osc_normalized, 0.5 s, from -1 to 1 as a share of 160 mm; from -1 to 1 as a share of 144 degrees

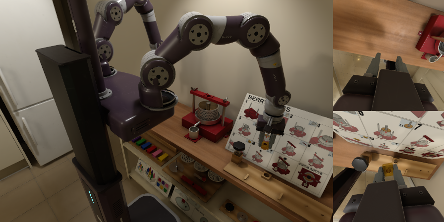R 393 -459 957, 1 -1 -100, 39 -92 1, 28. L 418 208 1033, 1 0 -100, 6 -100 0, 45. Base. Camera -337 -653 1539, 58 62 -53, 71 -70 -4

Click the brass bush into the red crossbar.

[0.184, 0.685, 0.352, -0.005, 0.001, 0.279, 0.62, 0.000, 0.000, 0.000, 0.000, 0.000, 0.000, 0.04, 0.000, 0.000, 0.000]
